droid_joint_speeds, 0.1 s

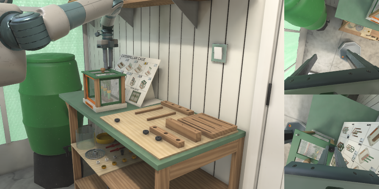R joints 110 6 -125 64 -56 71 150, 730 -38 211, 0 0 -100, 97 -23 0, 24. L joints 110 78 -83 128 -69 108 -127, 397 420 338, 0 0 -100, 0 -100 0, 128. Torso joints 782. Base. Camera -484 -1012 456, 83 50 -26, 52 -86 0

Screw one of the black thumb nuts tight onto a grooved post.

[0.00, 0.00, 0.00, 0.00, 0.00, 0.00, 0.00, 0.73, 0.00, 0.00, 0.00, 0.00, 0.00, 0.00, 0.00, 0.00, 0.000, 0.000, 0.000, 0.00]
